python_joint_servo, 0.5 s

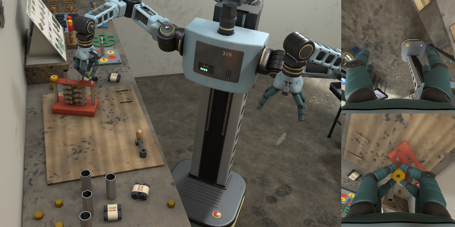R joints 69 123 -66 117 -77 89 -166, 261 -525 202, 0 0 -100, 96 -29 0, 5, tips 19 -9 130, 19 12 130, -19 12 131, -19 -11 131. L joints 139 66 -105 109 -61 112 -44, 376 293 364, 0 0 -100, 0 -100 0, 112, tips 19 66 131, 19 -66 131, -19 -66 131, -19 66 131. Torso joints 643. Base. Camera 1447 324 1051, -75 -29 -59, -40 92 6
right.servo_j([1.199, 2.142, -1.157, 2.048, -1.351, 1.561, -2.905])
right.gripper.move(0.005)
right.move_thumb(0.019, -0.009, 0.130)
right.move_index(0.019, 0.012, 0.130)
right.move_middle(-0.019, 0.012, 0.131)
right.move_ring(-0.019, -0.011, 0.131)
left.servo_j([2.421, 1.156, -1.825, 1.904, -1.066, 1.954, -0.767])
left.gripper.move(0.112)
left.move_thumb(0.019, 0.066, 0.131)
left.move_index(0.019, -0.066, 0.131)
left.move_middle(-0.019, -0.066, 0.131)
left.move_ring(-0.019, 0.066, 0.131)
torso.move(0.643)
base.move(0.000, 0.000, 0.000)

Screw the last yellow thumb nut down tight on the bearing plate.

right.servo_j([1.196, 2.137, -1.150, 2.081, -1.350, 1.556, -2.865])
right.gripper.move(0.000)
right.move_thumb(0.019, -0.007, 0.130)
right.move_index(0.019, 0.007, 0.129)
right.move_middle(-0.019, 0.006, 0.129)
right.move_ring(-0.019, -0.006, 0.129)
